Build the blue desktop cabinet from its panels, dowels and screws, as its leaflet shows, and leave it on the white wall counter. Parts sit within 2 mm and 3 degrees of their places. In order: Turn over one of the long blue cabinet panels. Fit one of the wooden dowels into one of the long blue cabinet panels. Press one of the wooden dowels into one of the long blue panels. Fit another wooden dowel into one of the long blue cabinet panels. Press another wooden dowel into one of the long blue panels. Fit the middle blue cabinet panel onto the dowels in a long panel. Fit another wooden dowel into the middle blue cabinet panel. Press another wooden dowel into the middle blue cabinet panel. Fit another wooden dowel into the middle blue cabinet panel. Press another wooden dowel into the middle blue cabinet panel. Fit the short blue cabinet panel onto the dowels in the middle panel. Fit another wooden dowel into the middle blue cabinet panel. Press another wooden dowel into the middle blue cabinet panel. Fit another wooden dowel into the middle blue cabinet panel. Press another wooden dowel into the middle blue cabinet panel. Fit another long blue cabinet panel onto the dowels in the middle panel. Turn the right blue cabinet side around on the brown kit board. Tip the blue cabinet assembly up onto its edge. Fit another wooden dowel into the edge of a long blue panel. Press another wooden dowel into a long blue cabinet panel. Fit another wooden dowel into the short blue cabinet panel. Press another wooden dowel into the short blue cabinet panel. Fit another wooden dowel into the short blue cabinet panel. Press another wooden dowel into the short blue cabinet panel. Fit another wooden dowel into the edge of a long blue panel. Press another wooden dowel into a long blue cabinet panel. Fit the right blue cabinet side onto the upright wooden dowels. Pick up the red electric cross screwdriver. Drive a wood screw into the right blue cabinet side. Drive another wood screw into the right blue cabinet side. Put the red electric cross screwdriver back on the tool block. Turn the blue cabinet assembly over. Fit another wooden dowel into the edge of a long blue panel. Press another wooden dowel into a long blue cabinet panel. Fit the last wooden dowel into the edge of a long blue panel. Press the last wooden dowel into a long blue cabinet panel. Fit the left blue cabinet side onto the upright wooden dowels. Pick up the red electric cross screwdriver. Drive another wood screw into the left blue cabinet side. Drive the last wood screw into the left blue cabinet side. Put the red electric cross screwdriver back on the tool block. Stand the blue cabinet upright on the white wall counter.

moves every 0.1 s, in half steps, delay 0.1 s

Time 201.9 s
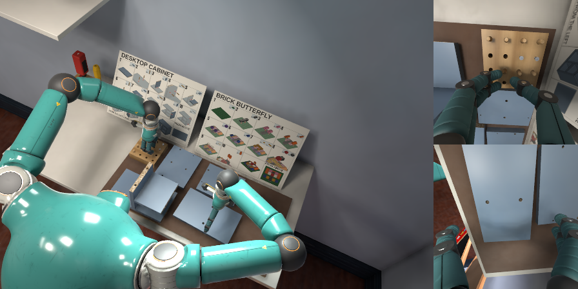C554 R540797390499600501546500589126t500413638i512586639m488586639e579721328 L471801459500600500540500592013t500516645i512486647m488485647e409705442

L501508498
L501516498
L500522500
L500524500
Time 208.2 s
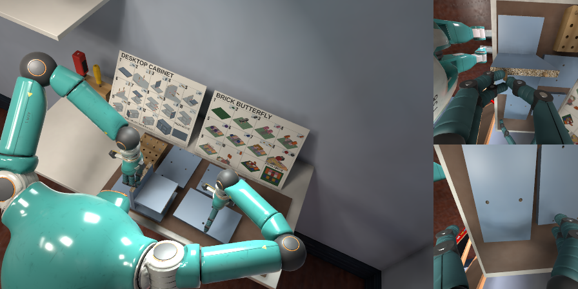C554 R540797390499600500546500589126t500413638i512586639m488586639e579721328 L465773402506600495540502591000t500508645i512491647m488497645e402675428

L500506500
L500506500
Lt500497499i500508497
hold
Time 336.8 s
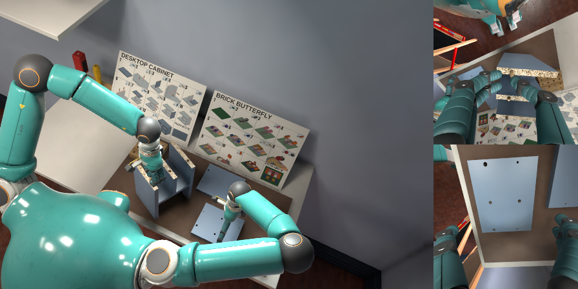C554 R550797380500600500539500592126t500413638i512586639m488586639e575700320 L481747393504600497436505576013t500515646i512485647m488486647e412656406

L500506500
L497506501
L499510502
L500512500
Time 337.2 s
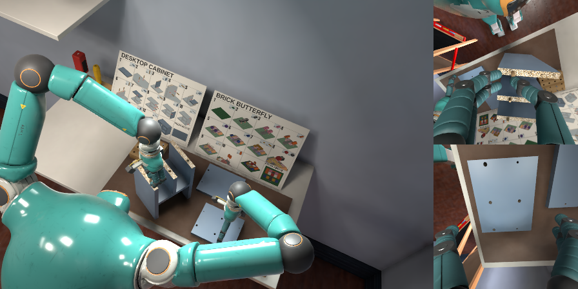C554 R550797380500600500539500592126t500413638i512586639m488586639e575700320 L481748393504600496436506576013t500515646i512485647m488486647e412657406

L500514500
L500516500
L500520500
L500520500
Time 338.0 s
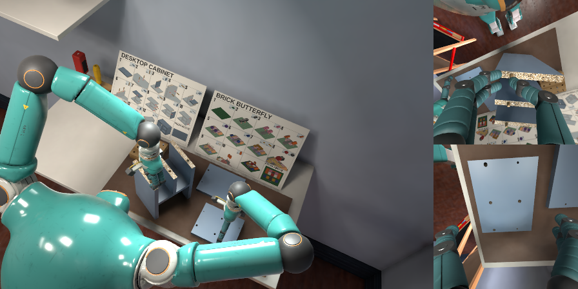C554 R550797380500600500539500592126t500413638i512586639m488586639e575699320 L481752393504600497436505576010t500513643i512485647m488486647e414657406

L503534499t500506504
L501536498
Lt500508505
L503532497t500509506
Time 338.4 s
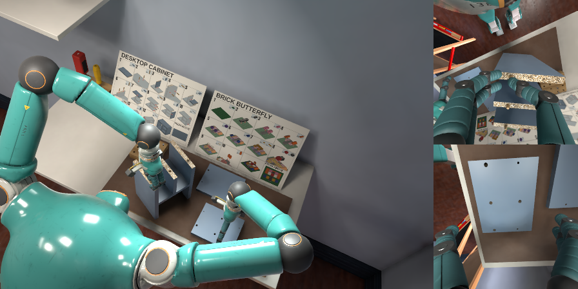C554 R550797379500600500539500592126t500413638i512586639m488586639e575700321 L481754393504600498436504576009t500511642i512485647m488486647e415658406

Lt500510507
Lt500511507
Lt500512507
hold
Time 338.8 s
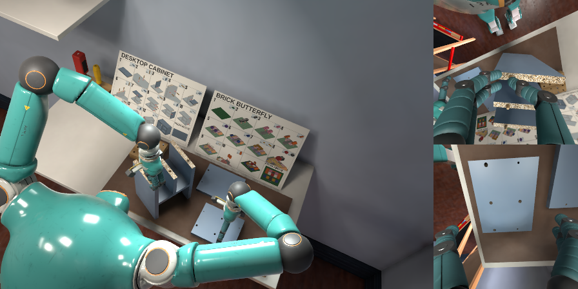C554 R550797379500600500539500592126t500413638i512586639m488586639e575700321 L481753393504600498436504576010t500512644i512485647m488486647e415658406

L501534498t500513506
L501536498t500513506
hold
R504506501 L500520500t500521506i500494500m500493500
R504524501e505514506 L497478501496504501500t500533504i500485500m500485500
R504536501e506520508 L491436510497516501500t500545501i500478500m500478500
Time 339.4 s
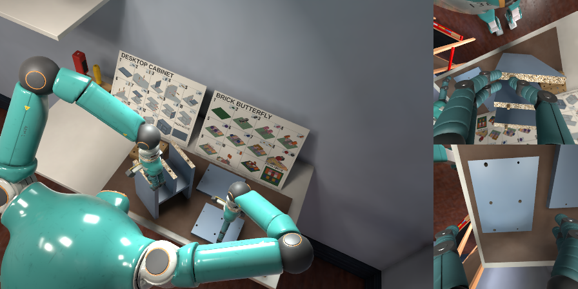C554 R550797379500600500539500592126t500413638i512586639m488586639e575700321 L481753393504600498436504576012t500514645i512484647m488485647e415658406

R502536501e505518510 L484402518499542504500t500530496i500474500m500474500
R500526500503502499500 L476396522497564510500t500516497i500472500m500472500
R499524497 L475410528496576513500t500512498i500472499m500472499
R503516499 L476416530498580514500t500518499i500473499m500472499
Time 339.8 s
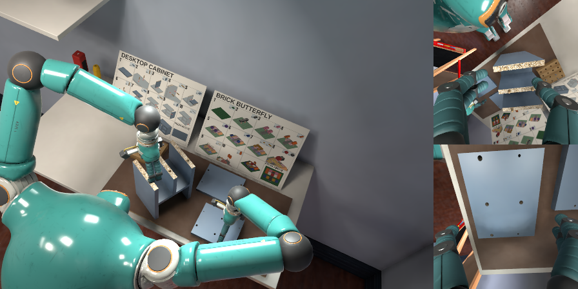C554 R551804380500600501540500592126t500413638i512586639m488586639e576704323 L478736396499600496460503591082t500556646i512457647m488457647e407657409

L474414530500580513500t500522497i500476497m500475497
L473420527500580513500t500522493i500473491m500473491
R499502497 L473438525503582511500t500517492
L473462525508582509500t500511493
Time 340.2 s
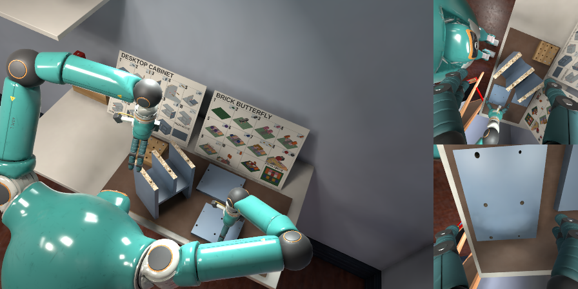C554 R551806380500600501540500592126t500413638i512586639m488586639e576704323 L472717402488599500519502598126t500579643i512425644m488424644e404659413

L473482527513580506500t500506496i500495497m500495497e477502507
L473496527514580502500t500502499e467504511
L471502525514580502500
L471502525516580501500t500499500
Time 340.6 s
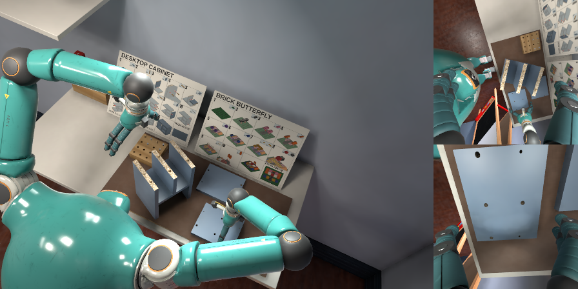C554 R551806379500600500540500592126t500413638i512586639m488586639e576704323 L466712408489598515572497569126t500590636i512413638m488413638e399660415

L471502527516580501500t500499500
L471502527514580502500
L470502528514580502500e435526522
L470502528514580502500e429530520
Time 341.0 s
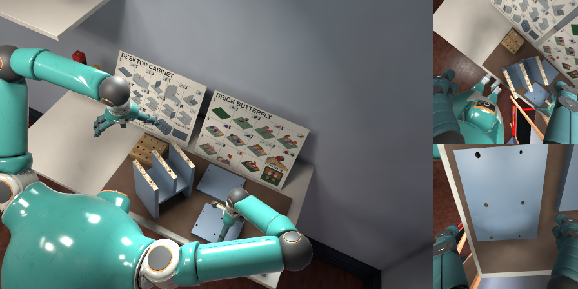C554 R551806379500600501540500592126t500413638i512586639m488586639e576704323 L460712414502595530599493515126t500589637i512413638m488412638e388665420

L471502527514580502500e427536519
L470502528514580502500
L470502530516580503500
L470504530515580500500
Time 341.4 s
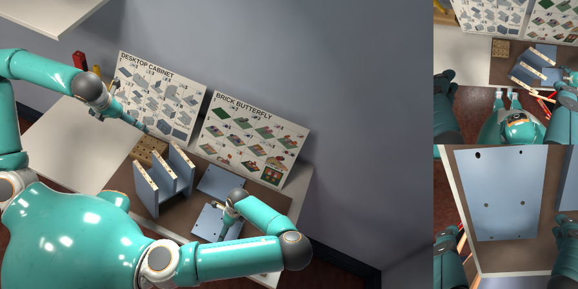C554 R551806379500600501540499592126t500413638i512586639m488586639e576704323 L454712420521592533589496455126t500589637i512412638m488412638e372673424

L470502528511580497500
L468502530508582494500e416554488
L468502530504582493500
L470502530501582490500
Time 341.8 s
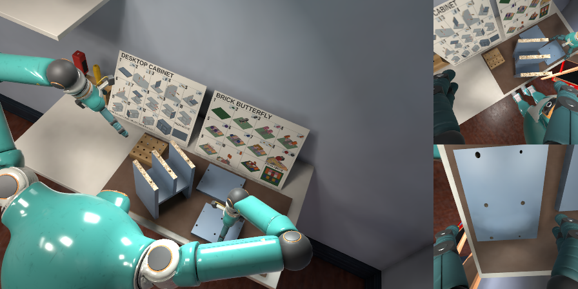C554 R551806379500600500540500592126t500413638i512586639m488586639e576704323 L448712426541588522547500412126t500589637i512412638m488412638e354685425

L472502531501582490500
L474502530501578490500
L480502525501566490500
L486502519500550492500
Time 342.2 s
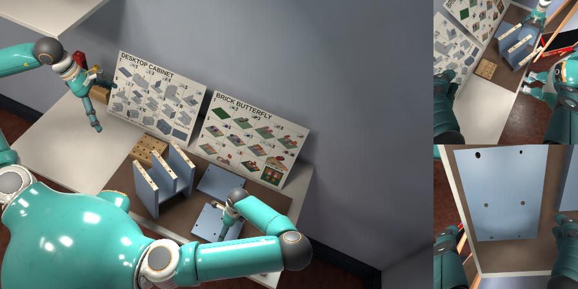C554 R551806379500600500540500592126t500413638i512586639m488586639e576704323 L441712433554584490484499401126t500589637i512412638m488412638e344696424

L490502512501536496500
L493502508501524498500
hold
hold
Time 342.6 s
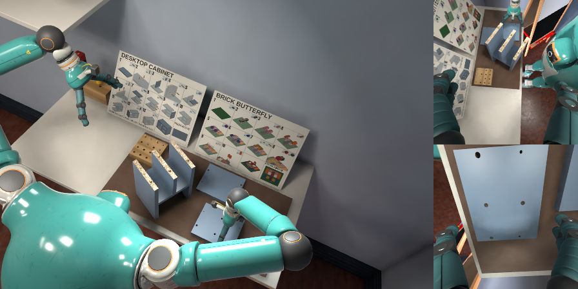C554 R551806379500600500540500592126t500413638i512586639m488586639e576704323 L439712435553582478462500408126t500589637i512412638m488412638e345698426

hold
R498514499
R498528499498498499500
R498536499
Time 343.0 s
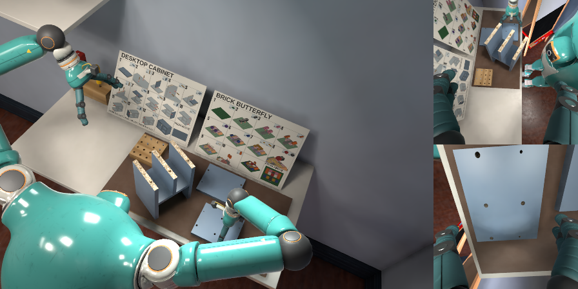C554 R551807379500600501540500592126t500413638i512586639m488586639e576705324 L439712435553582477461500408126t500589637i512412638m488412638e345698426

R499534502
R500528500
R501520498
hold
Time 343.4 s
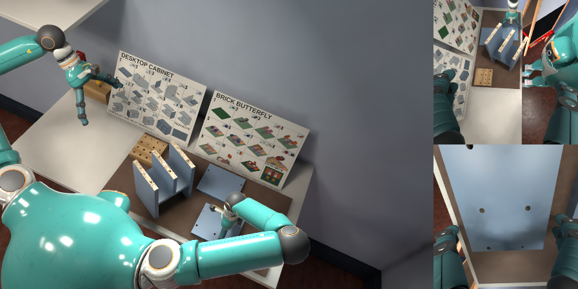C554 R551814379500600499539500592126t500413638i512586639m488586639e577708328 L439712435553582477461500408126t500589637i512412638m488412638e345699426

R500502500
hold
Rt500508505i500492505m500492505
Rt500512507i500488507m500488507
Rt500511507i500489507m500488507
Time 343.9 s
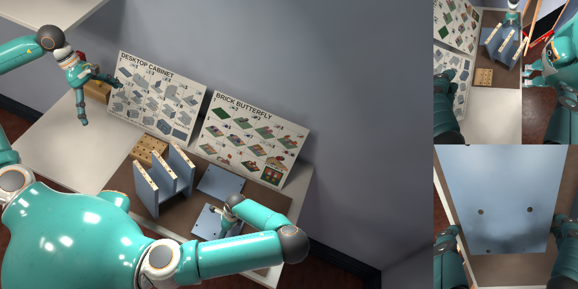C554 R551816379500600500540500592126t500414639i512585640m488585640e577708329 L439712435553582477461500408126t500589637i512412638m488412638e345698426

Rt500509504i500489504m500489504
Rt500503501i500497501m500497501
Rt500518505i500487504m500487504
Rt500534508i500475507m500475507
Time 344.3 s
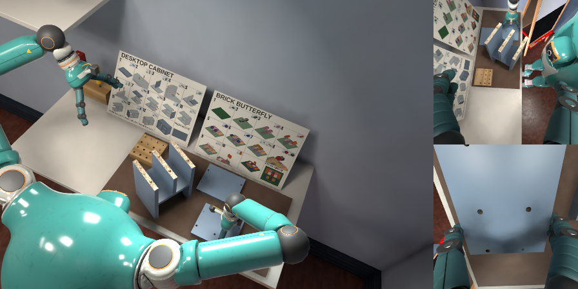C554 R551815379500600500540500592126t500421643i512577645m488576645e577708329 L439712435553582477461500408126t500589637i512412638m488412638e345699426

Rt500539507i500470507m500470507
Rt500540507i500467508m500467508
Rt500542507i500465508m500464508
hold
Rm500465508
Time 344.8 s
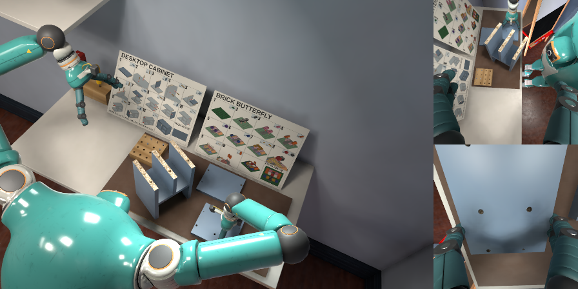C554 R551815379500600499539501592126t500423644i512576645m488576645e577708329 L439712435553582477461500408126t500589637i512412638m488412638e345698426

hold
R500488500502500501500 L511500499495500494500
R500462500 L529500494488498486500e499504502
R499426504503502503500e495466461 L549500490478496476500e501510504
R494396506502502507500 L567502487470492468500
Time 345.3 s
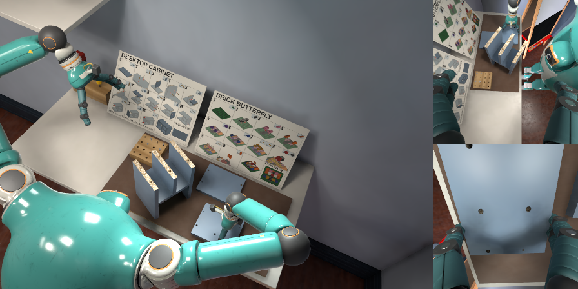C554 R551812379500600500540500592126t500423644i512575645m488575645e577707326 L442712434557578474461498408126t500589637i512412638m488412638e345699427

R487382508503502511500 L578504484466492462500
R482380511504502514500 L583504484464492460500
R481382513503504516500 L583504484463492457500
R483382514503504518500 L583504484463492457500
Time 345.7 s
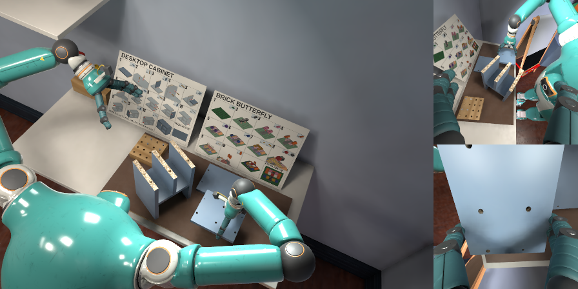C554 R548788381493600503541501591126t500423644i512575645m488575645e575700314 L459712431576553462465485408126t500589637i512412638m488412638e347705430

R483382514503502518500 L578504484466492460500e523554526
R481384515503502516500 L572504485469492465500
R481384515503504516500 L560502489473494471500
R481386513503504518500 L544504493480494477500
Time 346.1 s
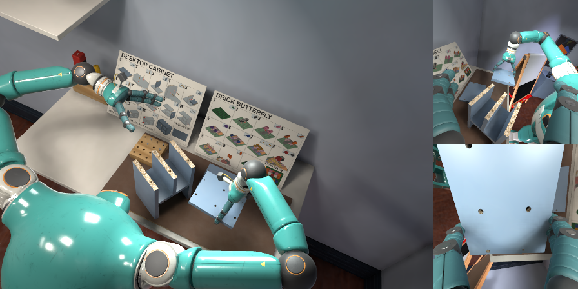C554 R544762384481598506542503590126t500423644i512575645m488575645e573696308 L476712427589518458464472411126t500589637i512412638m488412638e352717436

R481382513503502518500e491478501 L531502495486496483500
R479382512503502516500e489472509 L518500495491498489500
R473392519506504523500e492478512 L509500497
R459408529508506534500e495484511
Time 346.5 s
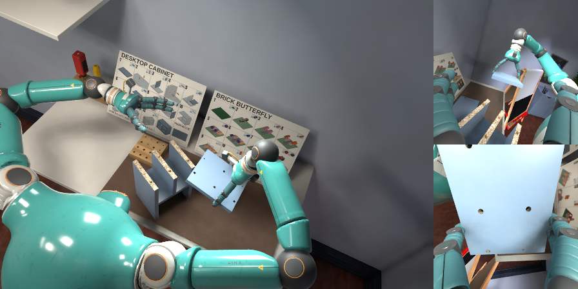C554 R539736387469595508544506590126t500423644i512575645m488575645e571692309 L484712426591502459462466414126t500589637i512412638m488412638e357727439

R446438540511508545500 L502500501500500500500
R433476548514510557500
R425498552514510563500
R421506551516512564500
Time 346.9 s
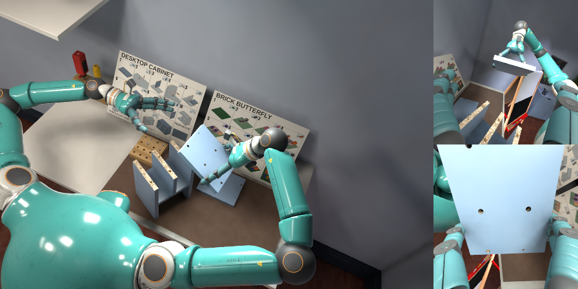C554 R527722395441579518545514588126t500423644i512575645m488575645e571690312 L484712426591501459462466414126t500589637i512412638m488412638e358727440

R421506553516512564500
R421508553516512564500e510522522
R424508550516512562500e510526535
R429508545514510555500e515538538 L500502500
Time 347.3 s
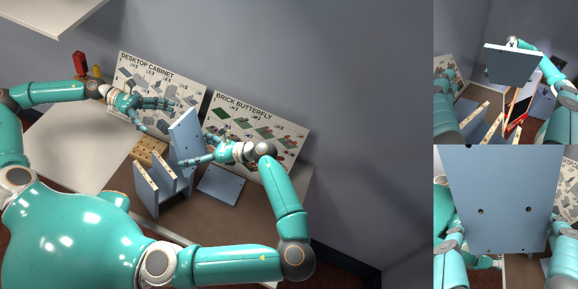C554 R509722407414541530543526587126t500423644i512575645m488575645e573695316 L484712425591501459462466414126t500589637i512412638m488412638e358727440

R442510539511510545500e517554541 Le501504503
R456510528508508534500e517566533
R470502516507504523500e514566521
R482506509503502516500e510554516
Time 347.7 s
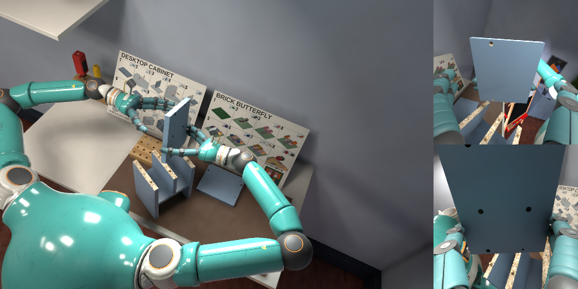C554 R496722416408508539539533586126t500423644i512575645m488575645e577706324 L484712426591501459462466414126t500589637i512412638m488412638e358727440

R490504505501502509500e505536510
R493498502e503520503
R497500501501500503500i500467508m500467508e504516501
R500500500
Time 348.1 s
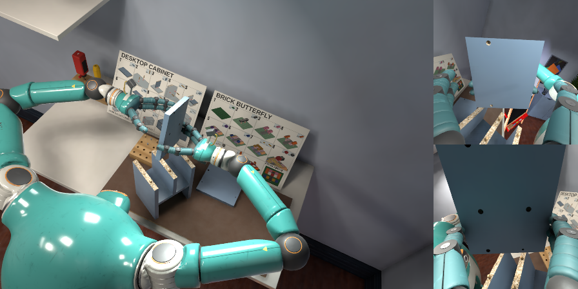C554 R494722417408500540537534586126t500423644i512575645m488575645e578714326 L484712426591501459462466414126t500589637i512412638m488412638e358727440

hold
hold
hold
L509504497
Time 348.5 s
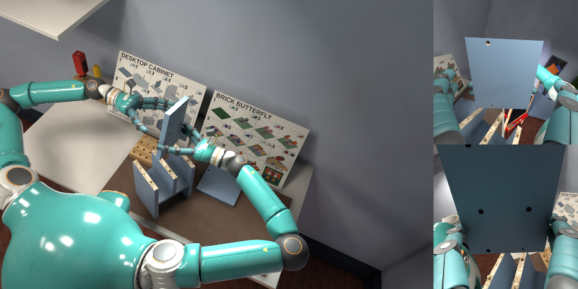C554 R494722417408499540537534586126t500423644i512576645m488576645e578715326 L484712425591501459462466414126t500589637i512412638m488412638e358727440

L521504494498498499500
R500500500 L530506492
L535506490501498498500
L533504489
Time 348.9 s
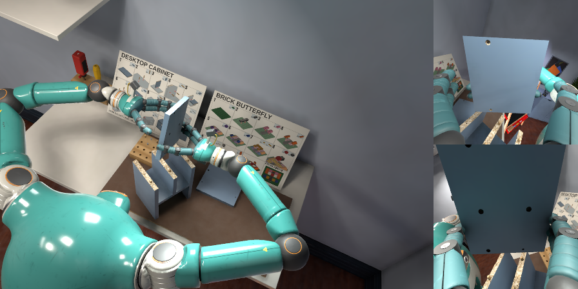C554 R494722417408499540537534586126t500423644i512576645m488576645e578715326 L488713424592500460463465414126t500589637i512412638m488412638e361728441

L526502489t500496503i500504503m500505503
L519502493t500488508i500511508m500513508
L513500493i500512508
Lt500488506i500513506m500512506
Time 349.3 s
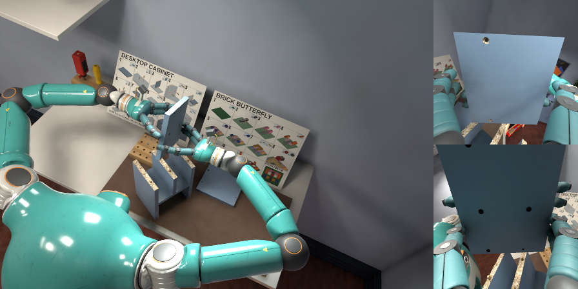C554 R493722417408499540537534586126t500423644i512576645m488576645e578715326 L494714422592500461463466414126t500585640i512416641m488417641e366728443

Lt500499500i500514503m500512503
Lt500487504i500512504m500510503
Lt500470508i500522507m500521506
Lt500453509i500531508m500529507
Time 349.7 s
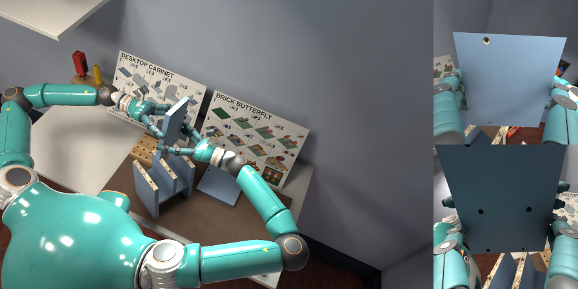C554 R493722417408499540537534586126t500423644i512576645m488576645e578715326 L495714422592500461463466413126t500581642i512426645m488426645e367727443

Rt500544507 Lt500456508i500533507m500531507
Rt500533508i500475507m500475507 Lt500452507i500539506m500537508
Rt500511504i500492503m500492503 Lt500453507m500538508
Rt500499500i500501500m500501500 L502500501
Rt500498500i500502499m500502499
Rt500498499i500503498m500503498
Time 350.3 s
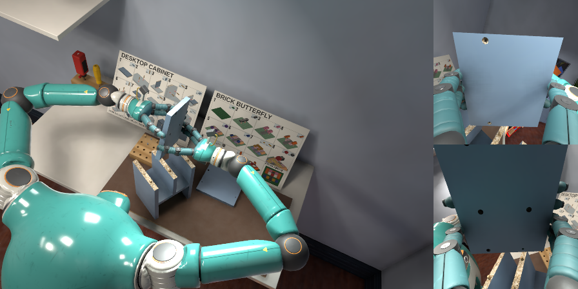C554 R494722417408499540537534586126t500420643i512579644m488579645e578716326 L495714422592500460463466414126t500578644i512426645m488425646e367727443

Rt500497498i500503497m500503497
Rt500490493i500510493m500510493
Rt500492494m500510493
Rt500495497i500505497m500505497
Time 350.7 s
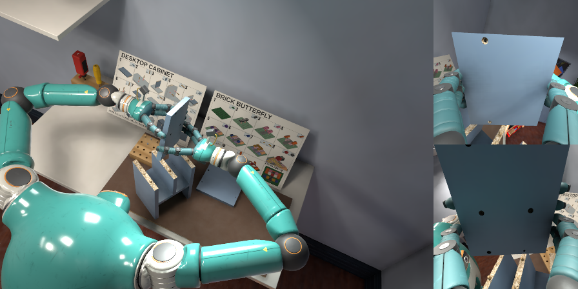C554 R493722417408499540537534586126t500415639i512585640m488584640e578715326 L495714422592500461463466414126t500578644i512425645m488425645e367727443

Ri500499500m500499500
Rt500501500i500498501
Rt500501500
R503500499m500500501
R522500490e502504480
R539500483e504510466
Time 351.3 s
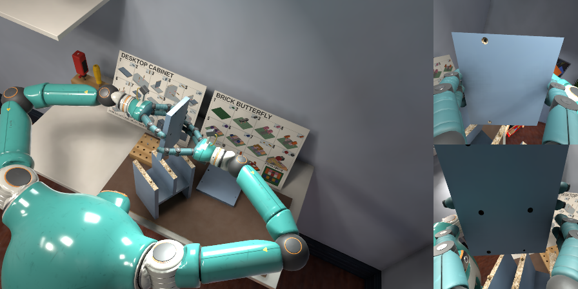C554 R494722417408499540537534586126t500413638i512586639m488586639e579716325 L495714422592500461463466414126t500578644i512425645m488425645e367727443

R530500484e502504473
R510504495e502506492
R500498500501500498500 Le500494500
R499502502
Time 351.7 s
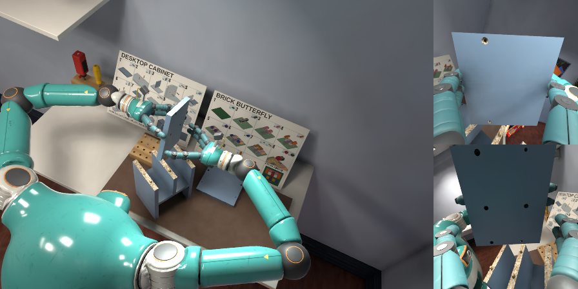C554 R499722414408499540537534586126t500413638i512586639m488586639e579716321 L495713422592500461463466413126t500578644i512425645m488425645e367727443

hold
R505504497t500503502i500498502m500494504 L501504498499500502500
R524502489t500511507i500490507m500486507e502508480 L499508497500496513500
R549500477497500501500i500489507m500486507e502508459 L497512495500490527500
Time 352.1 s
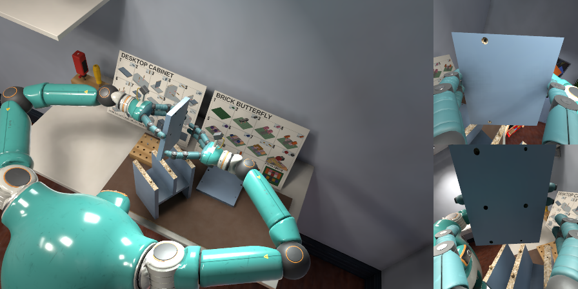C554 R499723415408500540537534586126t500413638i512586639m488585640e579716321 L495714422592500461463466414126t500578644i512425645m488425645e367727443

R573508466491500503500t500510506i500488506m500487504e500500446 L497518489502486540500
R584518459483500507500t500509503i500487503m500490502 L497524489502482549500e501366471
R568534464468500515500t500508501i500490501m500494500 L496528492502480553500e513376466
R539546475454500521500t500507500i500495500m500497500 L498528493502480555500e529378461
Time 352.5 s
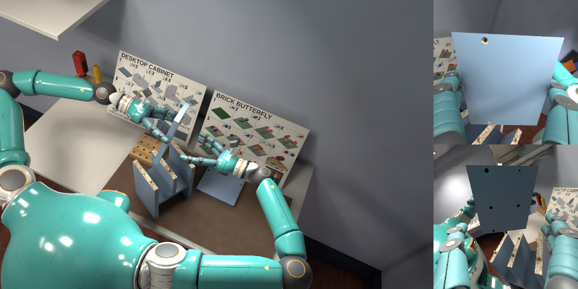C554 R514724408408500540537541584126t500426646i512572647m488569647e579716311 L494719420592526470482459411126t500578644i512425645m488425645e365704439

R522552482444500525500t500501500i500499500 L498526493502478555500e541380454
R520554483442500524500t500509504i500489502m500489502 L499526491501478557500
R519554481442500524500t500502500i500499500m500499500 L497526489503478558500
R519556481442500524500t500509501i500493501m500493501 L499526489503478558500
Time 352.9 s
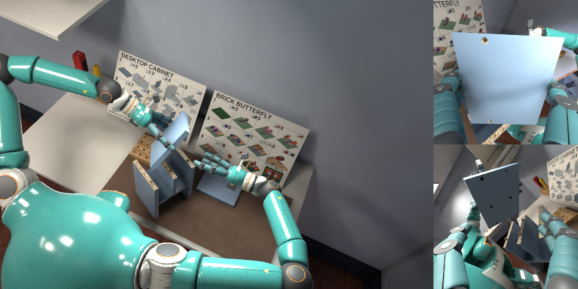C554 R521735403408500540526575561115t500432647i512565647m488564647e578716307 L493726419577561483513459410126t500578644i512425645m488425645e374679430

R518556483442500526500t500496498i500505499m500505499 L499528489502480555500
R518556483442500526500t500497498i500504499 L499530489502480555500
R515560486449500522500 L501532490503480558500
R508566488457500518500 L502532488501480557500e605472459
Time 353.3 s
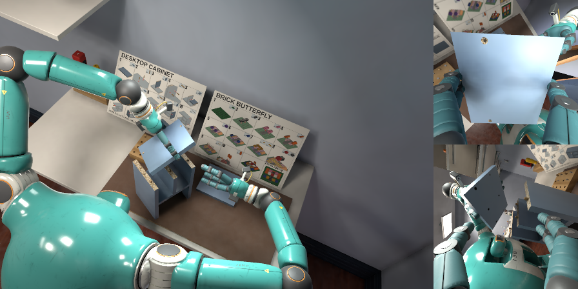C554 R525747399408499540509597522112t500434646i512564647m488563647e579719307 L492734418547588494542473413126t500578644i512425645m488425646e391666422

R500564494471500512500 L501532490500482552500
R494552500488500505500 L500532492502484547500
R492536504 L499540496502488534500
R495520503 L501542498501492517500m500536507
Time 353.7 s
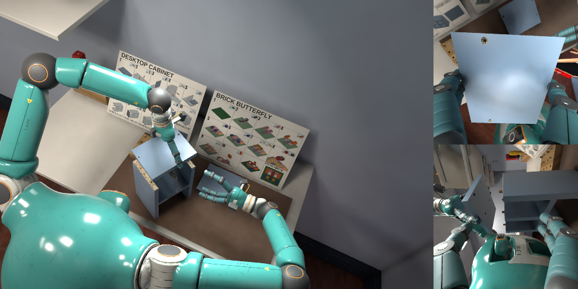C554 R525760398408499540499600500115t500433645i512565647m488565647e579725309 L491741416509600500560495420126t500578644i512425645m488425646e413664415

R497510501 L498534499500496506500
R498504499 L498522499499500502500
L501512498
hold
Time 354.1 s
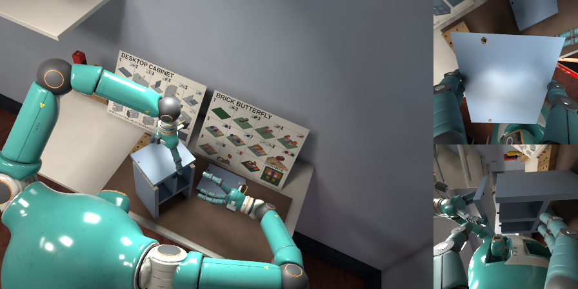C554 R525763398408500540500600500115t500433645i512565647m488565647e580726310 L491749416500600500563500423126t500578644i512425645m488425646e420667415

L500502500
L500500500
hold
hold
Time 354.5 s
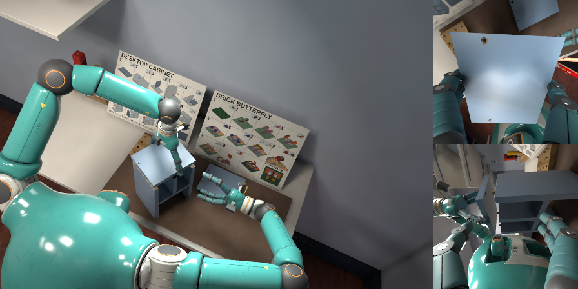C554 R525763398408500540500600500115t500433645i512565647m488565647e580726310 L491750416500600500563500422126t500578644i512425645m488425646e420667415

hold
hold
L500496500
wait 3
L499502502
L499508504497500501500
